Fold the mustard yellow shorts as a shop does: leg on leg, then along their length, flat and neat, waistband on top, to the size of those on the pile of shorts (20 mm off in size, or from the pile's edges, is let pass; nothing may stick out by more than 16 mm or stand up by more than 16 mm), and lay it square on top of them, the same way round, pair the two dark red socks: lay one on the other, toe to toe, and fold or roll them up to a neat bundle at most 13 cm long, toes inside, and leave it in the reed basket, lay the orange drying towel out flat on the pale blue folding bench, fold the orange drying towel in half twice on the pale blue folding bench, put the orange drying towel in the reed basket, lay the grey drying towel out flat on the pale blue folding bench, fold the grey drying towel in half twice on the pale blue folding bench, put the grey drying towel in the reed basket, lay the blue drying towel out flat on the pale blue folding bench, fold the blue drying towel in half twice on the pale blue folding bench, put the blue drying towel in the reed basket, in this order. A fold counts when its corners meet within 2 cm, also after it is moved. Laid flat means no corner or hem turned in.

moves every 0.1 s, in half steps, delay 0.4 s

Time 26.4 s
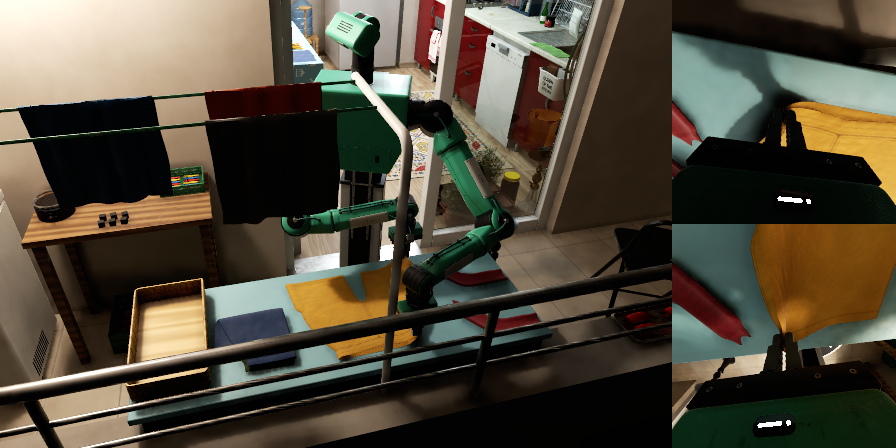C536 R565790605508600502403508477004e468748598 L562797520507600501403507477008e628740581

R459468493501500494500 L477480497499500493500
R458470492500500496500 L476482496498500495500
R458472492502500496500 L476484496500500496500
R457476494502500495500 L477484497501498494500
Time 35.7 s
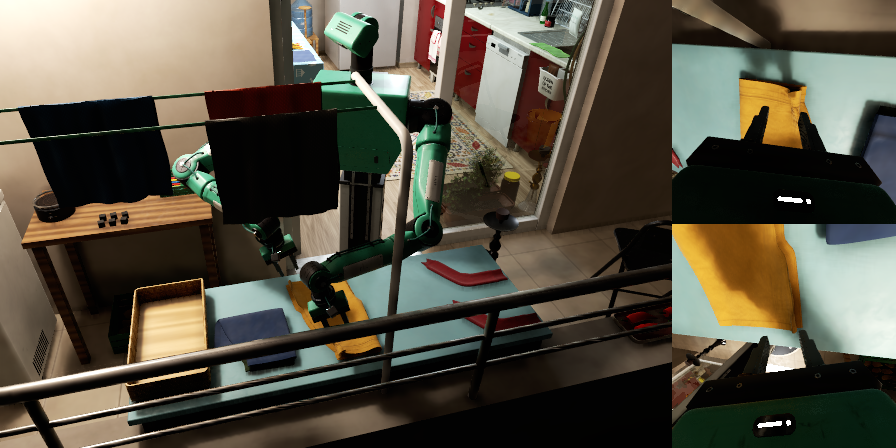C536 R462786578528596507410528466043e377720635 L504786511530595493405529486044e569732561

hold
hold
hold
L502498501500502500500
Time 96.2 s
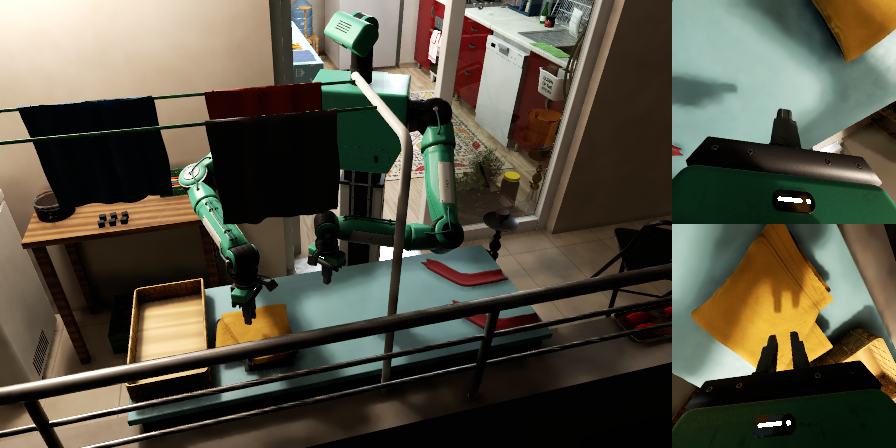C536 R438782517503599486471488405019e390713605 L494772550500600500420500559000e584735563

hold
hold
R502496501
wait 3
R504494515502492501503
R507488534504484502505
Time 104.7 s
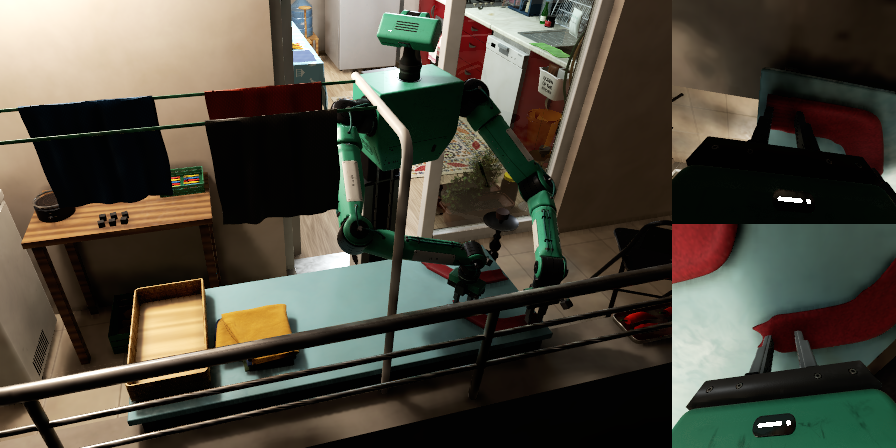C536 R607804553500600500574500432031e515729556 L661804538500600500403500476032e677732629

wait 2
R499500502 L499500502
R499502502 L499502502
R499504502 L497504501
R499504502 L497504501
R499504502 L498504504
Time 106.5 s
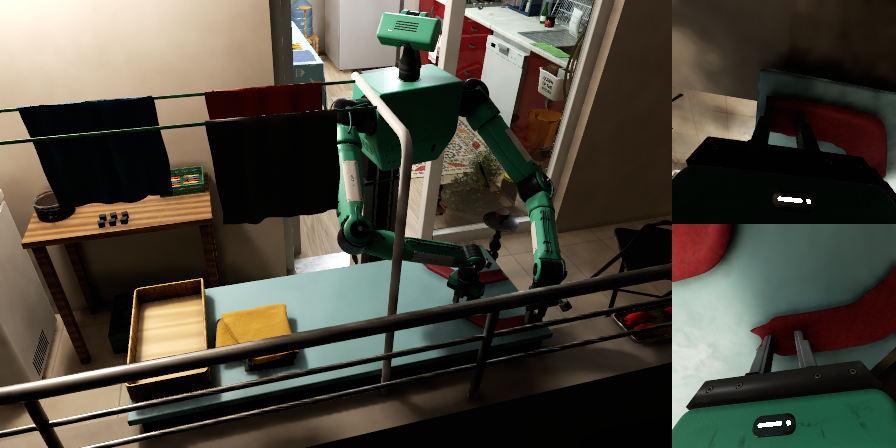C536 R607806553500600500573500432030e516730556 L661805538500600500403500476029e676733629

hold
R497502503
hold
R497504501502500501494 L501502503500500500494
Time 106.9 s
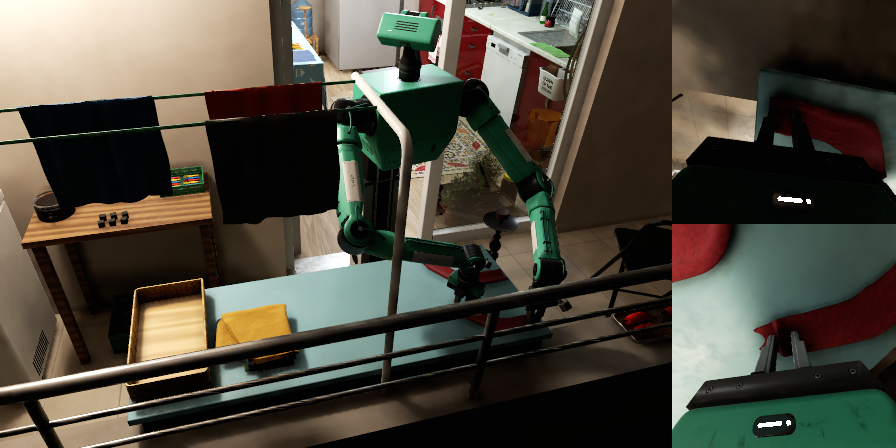C536 R607806553501600500574499432015e516730556 L661805538500600500403500476022e676733629

hold
hold
L499504502
R497504503499500502495 L499504502500500500495
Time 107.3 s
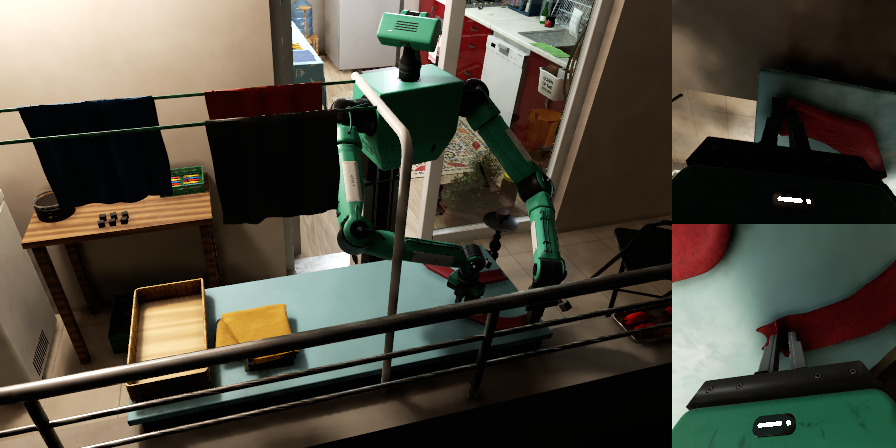C536 R607806553501600500574499432008e515730556 L661805538500600500403500476008e676733629

hold
hold
R497504501500500500500
hold
hold
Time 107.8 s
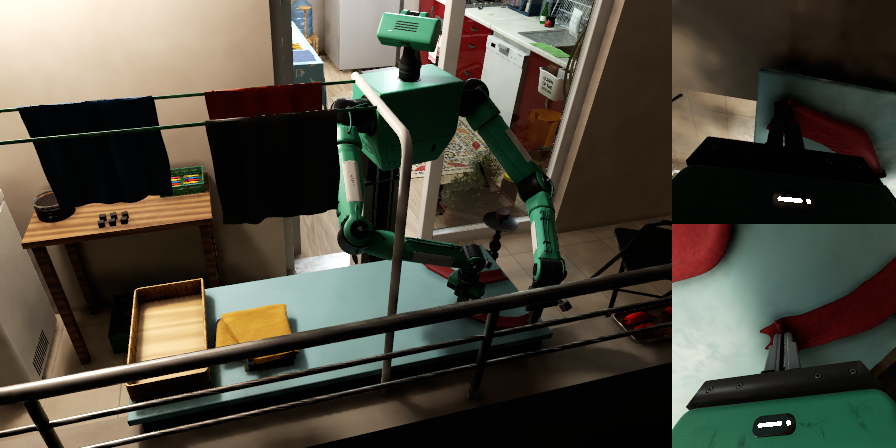C536 R607806553500600500574500432003e516730556 L660805538500600500403500476004e676733629

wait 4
R497494503 L500492504
R497482503 L500480504
R498468505 L499468506
R496458509 L498458510
R495456515 L495456515
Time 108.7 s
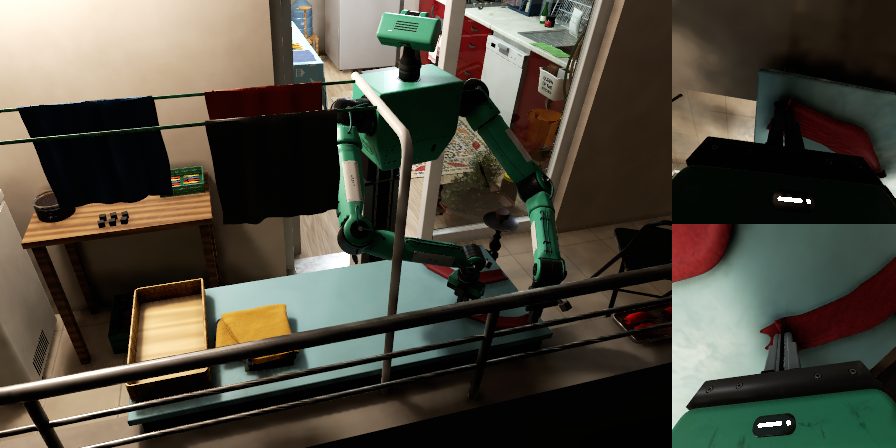C536 R607805553500600500574499432003e516730556 L660805538500600500403500476003e676733629

R494458519501500503500 L494458519
R492466527 L493466525
R490474533 L492472532
R490478537 L490476537
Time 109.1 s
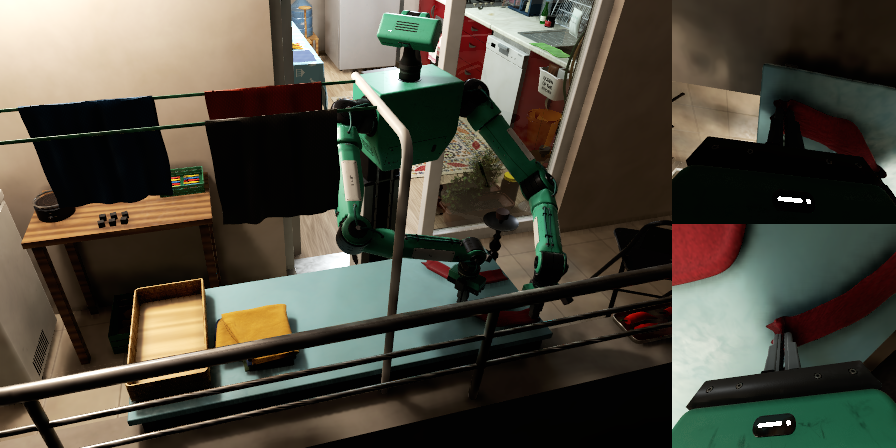C536 R607799554500600500573499432003e514728555 L660798539500600500403500476003e679732630

R489480539 L489478539
R488480541 L488482541
R487482538 L489484539
R491488531 L493488530
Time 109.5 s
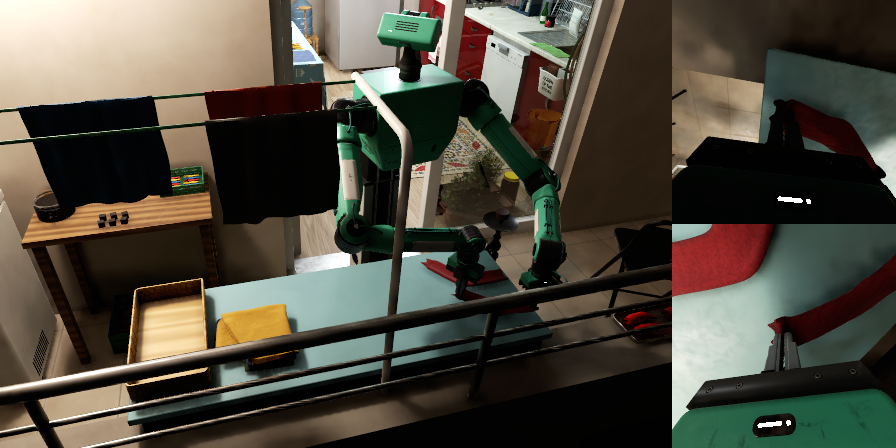C536 R605791561499600500573500432003e512726554 L659791546500600500403500476003e685732636

R494494519 L495490517
R496496509
R498498504 L498498504
hold
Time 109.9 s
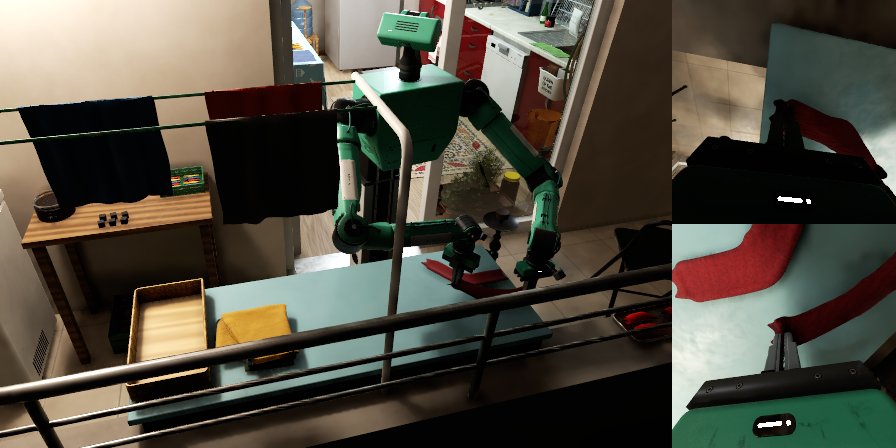C536 R603788568499600500573500432003e511727554 L657788554500600500403500476003e688733641

hold
hold
hold
hold
R495498511 L495498511
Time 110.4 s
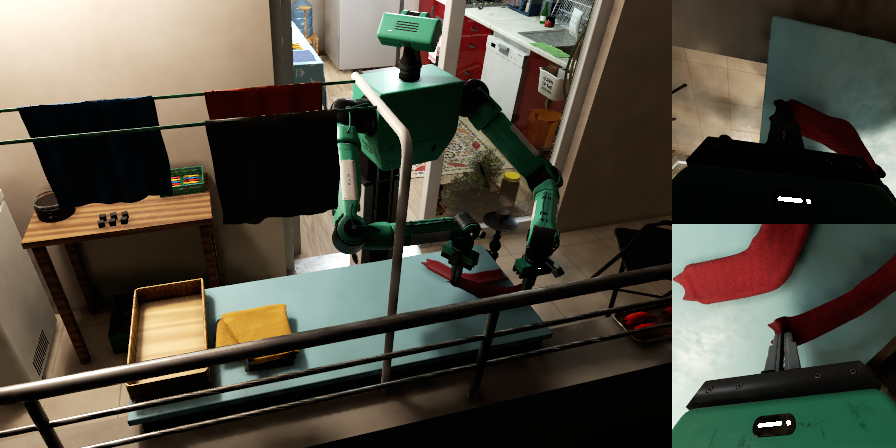C536 R603787570499600500573501432003e511727554 L657787555500600500403500476003e689733643

R493498521 L493498521e508498508
R492498532 L490498533
R491498540 L487498540
R490498542 L488498543
R490500542 L487498540
R489500543501498498500 L486500542
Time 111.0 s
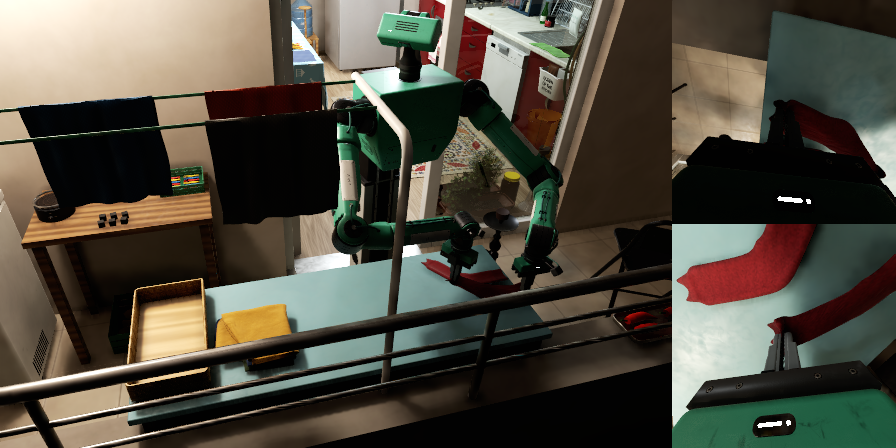C536 R603787572499600500573501432003e511728554 L656787557500600500403500476003e690733645

R490500542 L484498541
R488498541 L486498542
R490498542e505504504 L486498542
R490500542 L486498542
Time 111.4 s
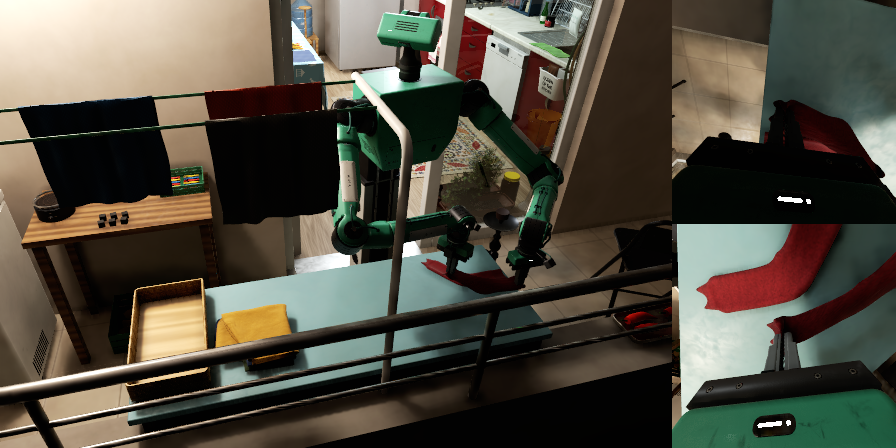C536 R601787581499600500573501432003e511730556 L653787566500600500403500476003e692734651

R490502542 L483502543501500498500
R490510537 L483510538
R492516534 L486518536
R492526527 L489526530
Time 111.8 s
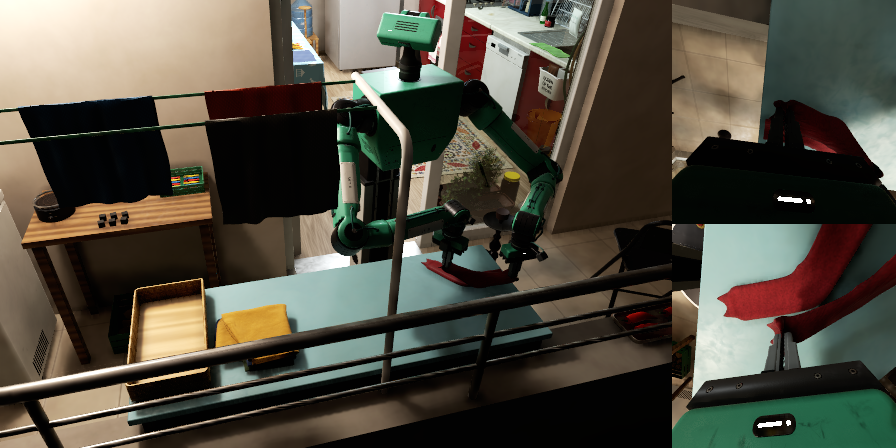C536 R599787590500600500574500433003e511732557 L651787575500600500403500476003e694735657

R494532524 L489530526
R495534522 L489532524
R494532524 L489532524
R493532525 L490532526
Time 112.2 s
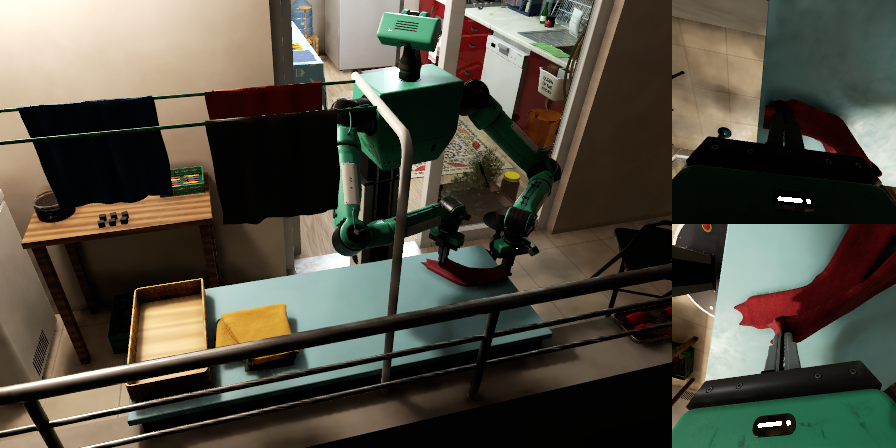C536 R598790598500600500574500433003e512735560 L648789583501600500403501476003e695736663

R494532524 L490530526
R495524517 L493522521
R496514509 L497514512
R498506505 L498506505
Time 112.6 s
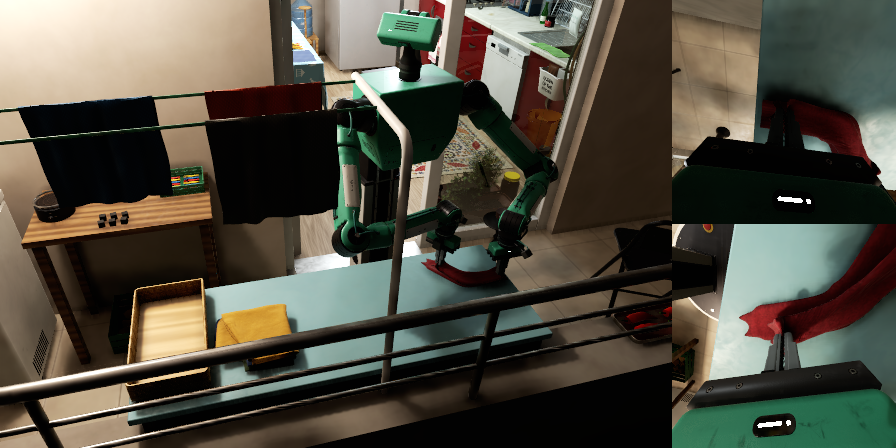C536 R597797603500600500574500433003e512739563 L646797588501600500403501476003e695739667

hold
hold
R497504501498500499500 L496504500499502502500
R497510501498502499500 L495508502
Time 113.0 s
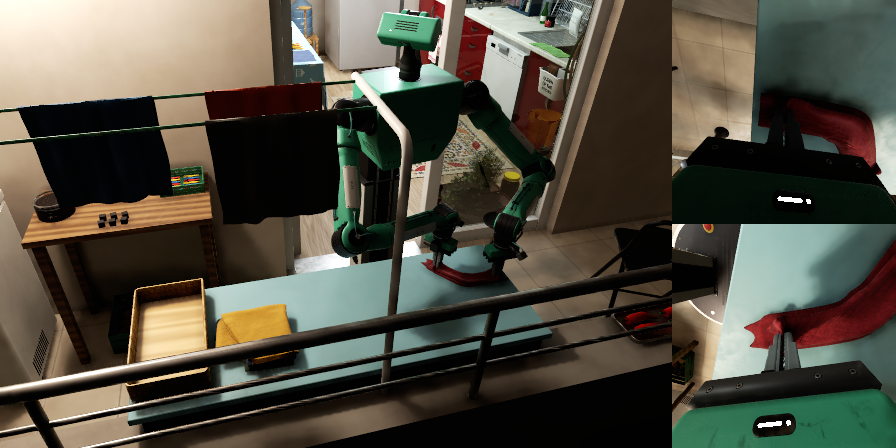C536 R596803607500600500574500433003e512742566 L645802593501600500403501476003e694740671

hold
L497500501
hold
hold
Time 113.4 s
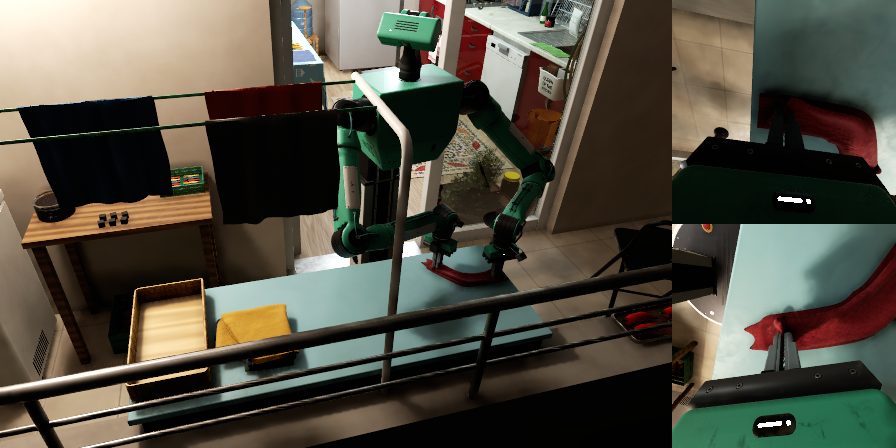C536 R596804607500600500574500432003e512742566 L644803593500600500403500477003e694740671

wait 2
R500500500
L499500502
hold
R497498501500500500511 L499500502500500500510
R497498503
R496500505500500500516 L502498501500500500512
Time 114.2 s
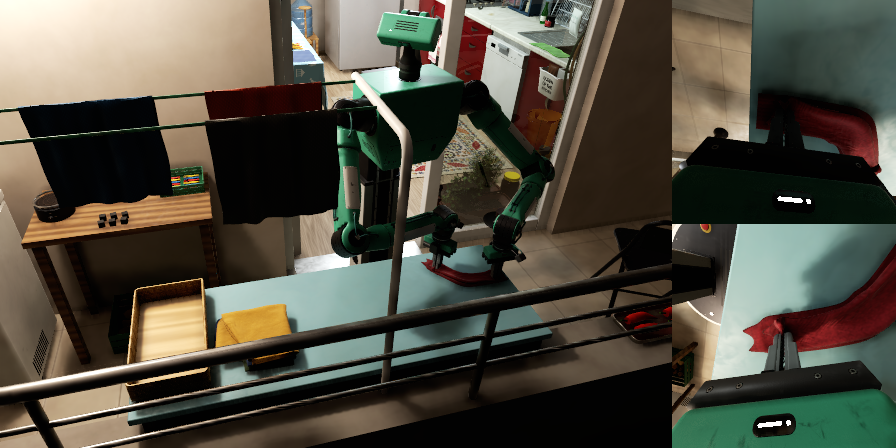C536 R596805607500600500573500432003e512743566 L644804593500600500403500477003e694741671

R492500508 L505498502
R490498509500500500511 L509498504500500500511
R490500509 L511500505
R490500509 L509500504
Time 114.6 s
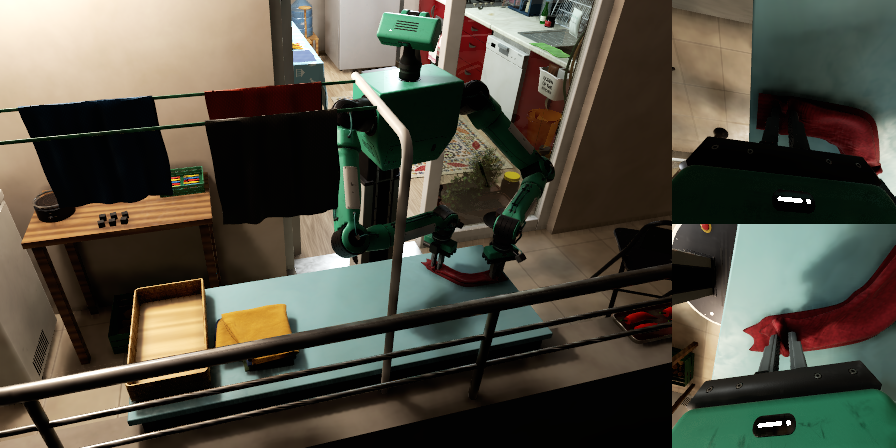C536 R596805607500600500573500432023e512743566 L644804593500600500403500477023e694741672

L505500502
R495500502
R497500501
hold
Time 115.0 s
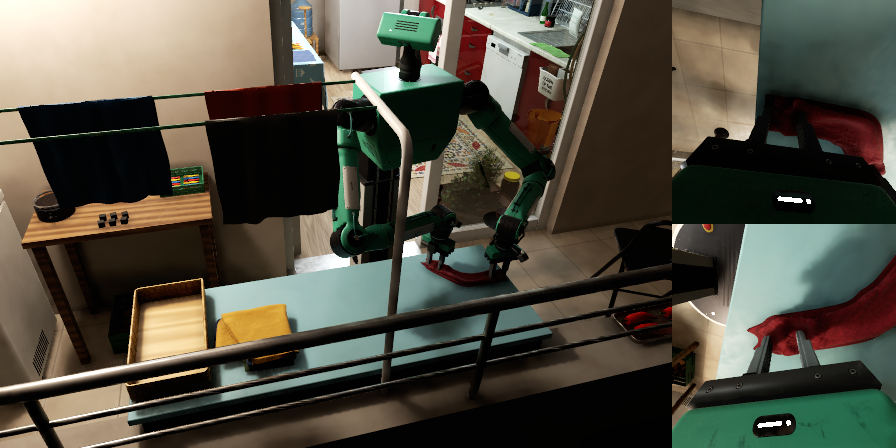C536 R594805608500600500573500432036e511743567 L647804594500600500403500477036e695740673

hold
hold
R497484501 L497484501
R497472501 L497472501
R497468501 L499466502498498499500
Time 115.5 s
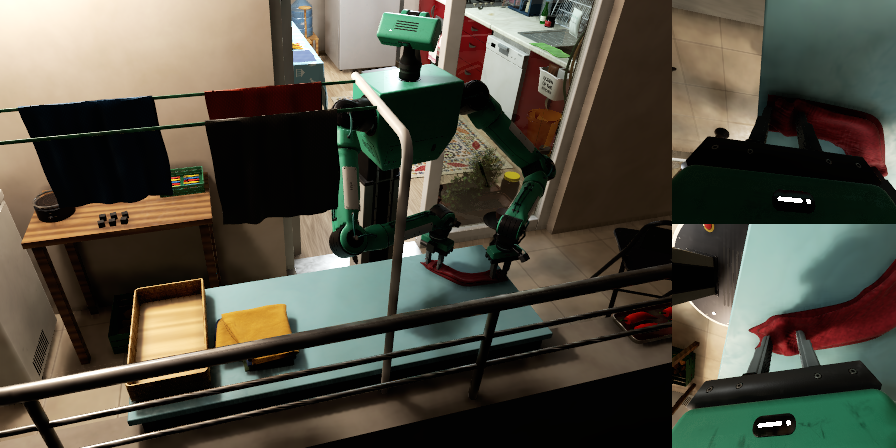C536 R594805609500600500573500432036e510743567 L647804594500600500403500477036e695740673

R499470502 L499468502
R499480502 L497480501
hold
L497498501
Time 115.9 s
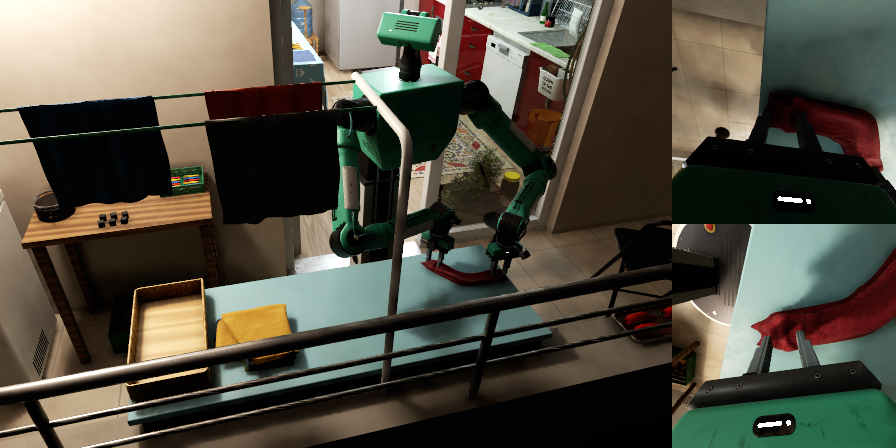C536 R594801609500600500573500432036e510742566 L647801594500600500403500476036e696739673

hold
hold
R495502506 L501502503
R491506509500498500500 L505506504
R487508514 L508510506
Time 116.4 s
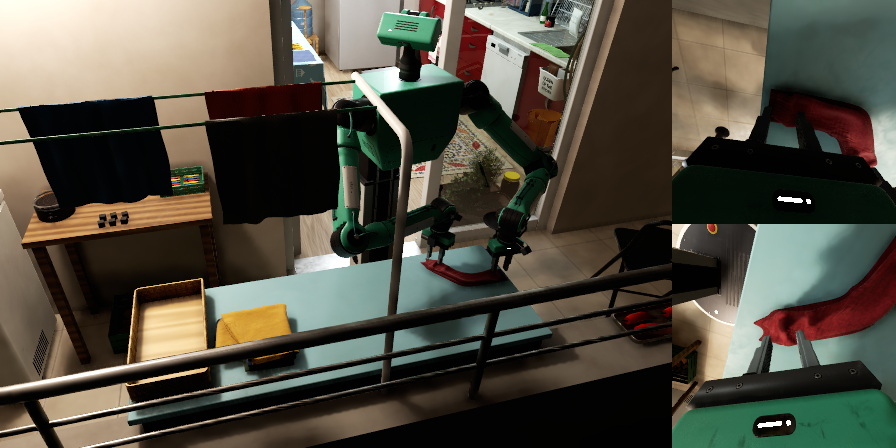C536 R594798609500600500573500432036e511741565 L647798594500600499403500476036e697738673

R486512516 L510512507501500498500
R490518513501500498500 L506518505
R496522505 L501520503
R497516501 L499516502
R499510502 L499508502
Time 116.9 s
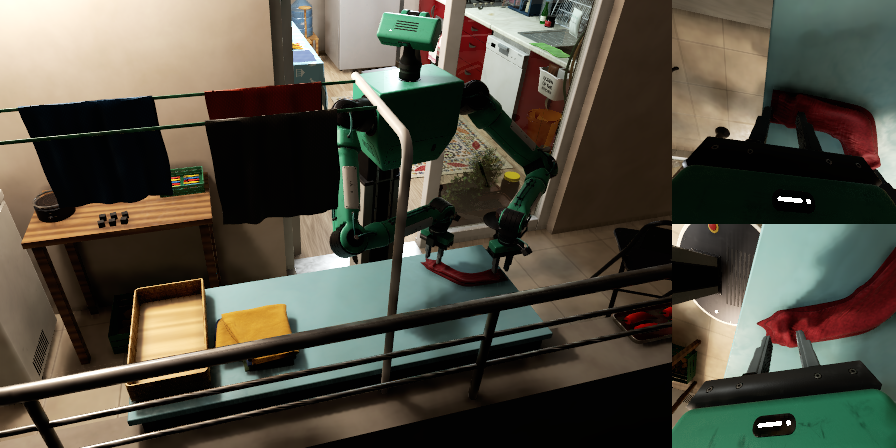C536 R592799611500600500574500433036e510742566 L649799594500600500403500476036e697738674

L497502501
L497500501
hold
hold
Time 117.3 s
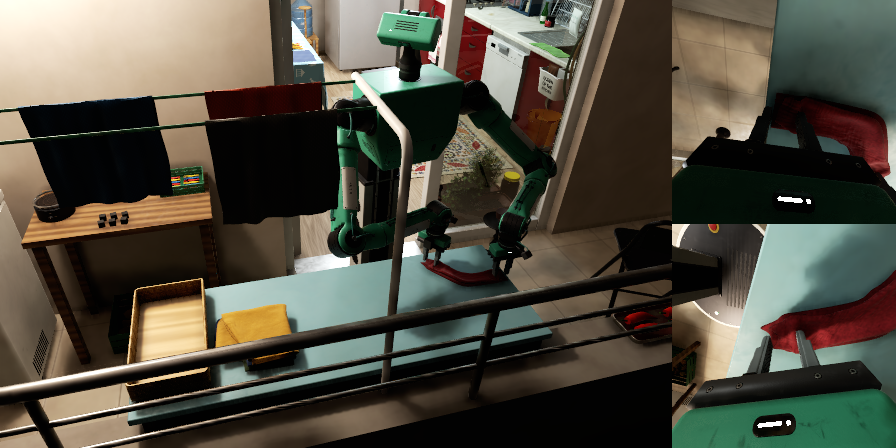C536 R591803612501600500574500433036e509744567 L650803595500600500403500476036e697738675

hold
R497500501 L497500501
R497504501 L497502501
L497504501
R497504501 L497504501
R497504501 L499504502
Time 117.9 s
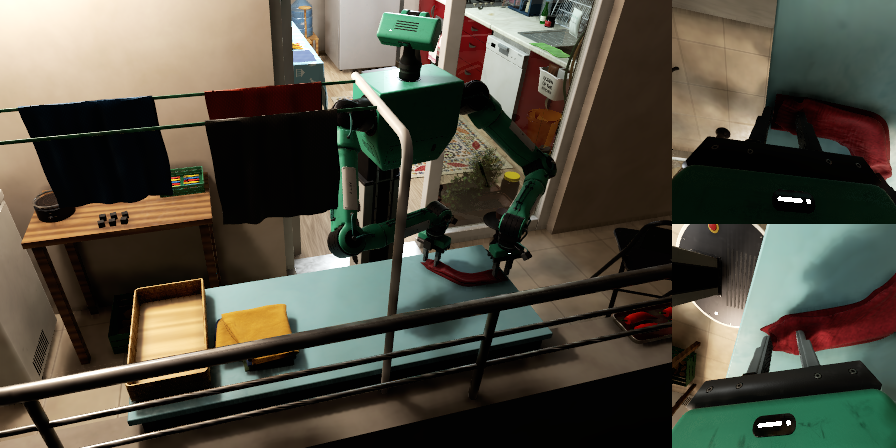C536 R592804612501600500574500433036e509744568 L650804595500600500403500476036e696739675

R499504502
R499504502 L497502501
hold
hold
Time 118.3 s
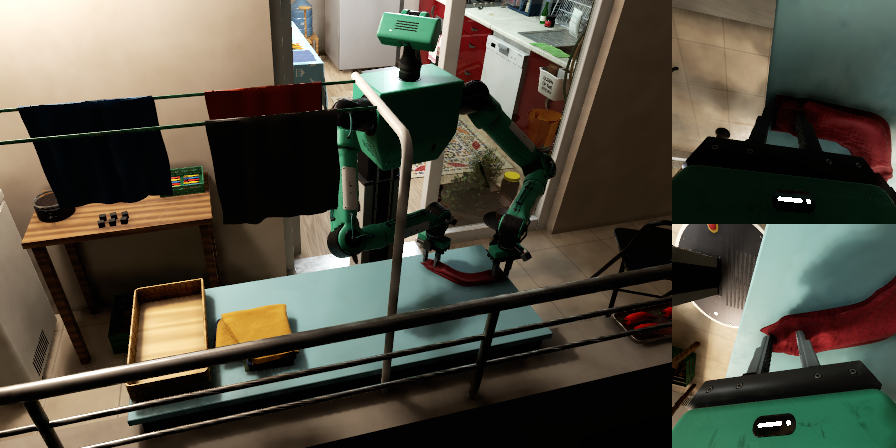C536 R591805612501600500574500433036e509744568 L650805595500600500403500476036e696739675

hold
L499504502
R497504501
R497504501500500500491 L499502502500500500491
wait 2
L499502502
R497502501501500503490 L499502502501500498490
